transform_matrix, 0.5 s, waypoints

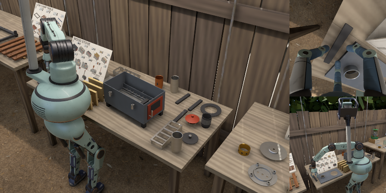R 281 586 704, 0 0 -100, 3 -100 0, 52, tips 0 -33 146, 30 17 147, -30 17 146. Base. Camera -903 -1252 1902, 65 49 -58, 61 -79 0
matrix: 1.000 0.027 0.003 0.281 0.027 -1.000 0.000 0.586 0.003 0.000 -1.000 0.704; gripper: 0.052; thumb: 0.000 -0.033 0.146; index: 0.030 0.017 0.147; middle: -0.030 0.017 0.146
base: 0.000 0.000 0.000

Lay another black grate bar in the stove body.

matrix: 0.999 0.031 0.010 0.282 0.031 -0.999 0.006 0.586 0.011 -0.005 -1.000 0.672; gripper: 0.036; thumb: 0.000 -0.025 0.146; index: 0.022 0.013 0.147; middle: -0.022 0.013 0.146
